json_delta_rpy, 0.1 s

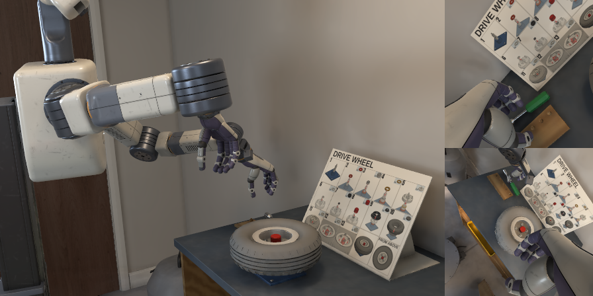R 384 -126 1192, -29 -18 -94, 80 49 -34, 39, tips 15 19 124, 21 73 125, 4 74 125, -13 74 122, -28 76 109. L 615 169 1001, -2 12 -99, -100 -9 1, 44, tips 15 -17 125, 21 -76 126, 4 -76 125, -13 -77 122, -28 -78 109. Base. Camera 85 -1429 1562, 24 94 -24, 96 -26 -6

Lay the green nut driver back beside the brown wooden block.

{"left": {"position": {"x": -5.1, "y": -0.8, "z": 5.0}}}
